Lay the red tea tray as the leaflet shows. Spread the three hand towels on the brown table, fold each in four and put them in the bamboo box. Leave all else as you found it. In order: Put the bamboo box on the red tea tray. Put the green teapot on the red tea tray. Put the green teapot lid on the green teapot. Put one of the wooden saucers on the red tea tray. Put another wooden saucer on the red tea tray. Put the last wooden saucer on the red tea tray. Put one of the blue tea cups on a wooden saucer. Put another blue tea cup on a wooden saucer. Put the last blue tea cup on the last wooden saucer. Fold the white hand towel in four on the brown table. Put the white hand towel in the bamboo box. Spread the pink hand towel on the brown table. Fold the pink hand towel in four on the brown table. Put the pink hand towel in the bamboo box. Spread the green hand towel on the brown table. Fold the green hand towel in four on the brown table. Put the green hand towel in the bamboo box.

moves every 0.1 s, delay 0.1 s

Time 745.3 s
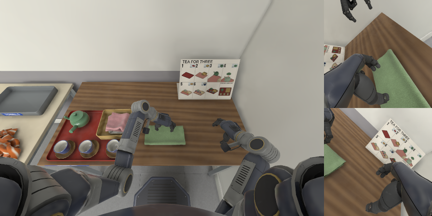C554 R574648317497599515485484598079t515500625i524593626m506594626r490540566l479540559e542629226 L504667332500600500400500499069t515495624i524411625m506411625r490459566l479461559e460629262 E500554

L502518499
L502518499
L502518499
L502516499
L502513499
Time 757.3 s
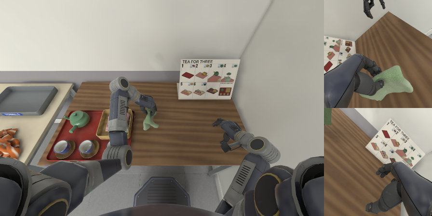C554 R575648317497599515485484598079t515500625i524593626m506594626r490540566l479540559e542628225 L482647347499600500400499498005t515462624i523441625m506442624r489458556l478459551e458623280 E500554

L500499499
hold
hold
hold
hold
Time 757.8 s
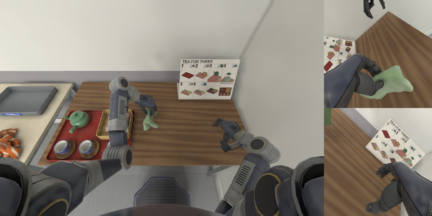C554 R575648317497599515485484598079t515500625i524593626m506594626r490540566l479540559e542628225 L481647347499600500400499498005t515462624i523441625m506442624r489458556l478459551e458623280 E500554

hold
hold
hold
hold
hold
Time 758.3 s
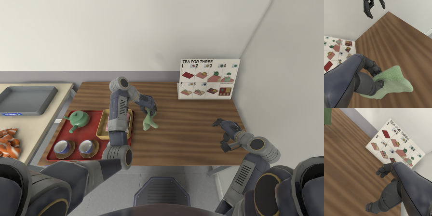C554 R575648317497599515485484598079t515500625i524593626m506594626r490540566l479540559e542628225 L481647347499600500400499498005t515462624i523441625m506442624r489458556l478459551e458623280 E500554

hold
hold
hold
hold
hold
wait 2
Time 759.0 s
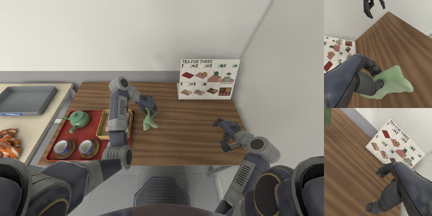C554 R575648317497599515485484598079t515500625i524593626m506594626r490540566l479540559e542628225 L481647347499600500400499498005t515462624i523441625m506442624r489458556l478459551e458623280 E500554

hold
hold
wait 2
L496500500
L493499500
L489499500
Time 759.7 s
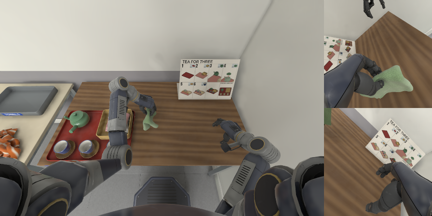C554 R575648317497599515485484598079t515500625i524593626m506594626r490540566l479540559e542628225 L480647348499600500400499498005t515462624i523441625m506442624r489458556l478459551e458623280 E500554

L486498500e500499503
L484498501
L483498501500499500500
L482499501
L482499501
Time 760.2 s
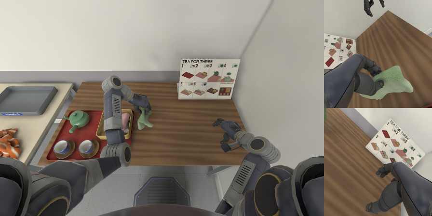C554 R575647317497599515485484598079t515500625i524593626m506594626r490540566l479540559e542629225 L472647348499600500400499497005t515462624i523441625m506442624r489458556l478459551e457622281 E500554

L482499501m499513494
L481499500
L482499500
L482499500
L482500500
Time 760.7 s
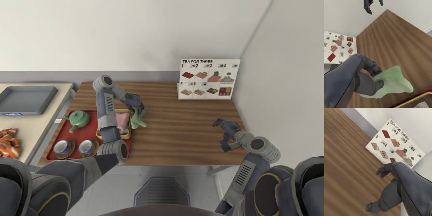C554 R575647317497599515485484598079t515500625i524593626m506594626r490540566l479540559e542628225 L463646349500600500400500497005t515462624i523441625m505442624r489458556l478459551e454621283 E500554

L482500499
L482500499
L482501499
L482501499
L482501499
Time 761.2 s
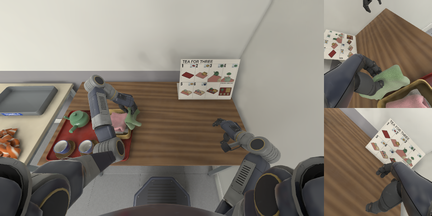C554 R575647317497599515485484598079t515500625i524593626m506594626r490540566l479540559e542628225 L453647349500600500400500497005t515462624i523441625m505442624r489458556l478459551e450620285 E500554

L482502499500500499500
L482502499
L482502499500500499500
L482503499500500499500
L482503499500500498500
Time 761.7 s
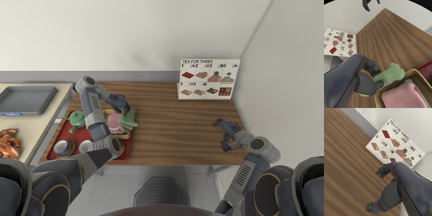C554 R575647317497599515485484598079t515500625i524593626m506594626r490540566l479540559e542628225 L444648349501600500400501497005t515462624i523441625m505442624r489458556l478459551e446619287 E500554

L483503498
L483504498501500499500
L483505499501500499500
L483505499500500498500
L483506499500500497500
